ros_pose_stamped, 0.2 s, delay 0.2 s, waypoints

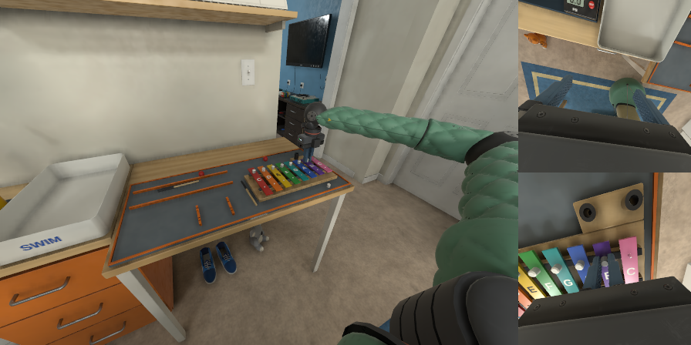R 693 -527 824, 0 0 -100, 0 -100 0, 13. L 591 483 1071, 0 0 -100, 0 -100 0, 110. Base. Head -24 34. Camera 140 -36 1224, 76 -33 -56, -40 -92 0
right_pose: {position: {x: 0.6931, y: -0.5266, z: 0.8240}, orientation: {x: -1.000, y: -0.001, z: 0.001, w: 0.001}}
right_gripper: {position: 0.0127}
left_pose: {position: {x: 0.5907, y: 0.4835, z: 1.0709}, orientation: {x: -1.000, y: 0.000, z: 0.001, w: 0.000}}
left_gripper: {position: 0.1100}
base: {forward: 0.0000, left: 0.0000, turn_left: 0.000}
head: {pan: -0.414, tilt: 0.590}

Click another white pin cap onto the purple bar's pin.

right_pose: {position: {x: 0.6933, y: -0.5265, z: 0.8251}, orientation: {x: -1.000, y: 0.005, z: -0.001, w: -0.002}}
right_gripper: {position: 0.0197}
left_pose: {position: {x: 0.5899, y: 0.4844, z: 1.0710}, orientation: {x: -1.000, y: 0.000, z: 0.001, w: 0.000}}
head: {pan: -0.408, tilt: 0.591}
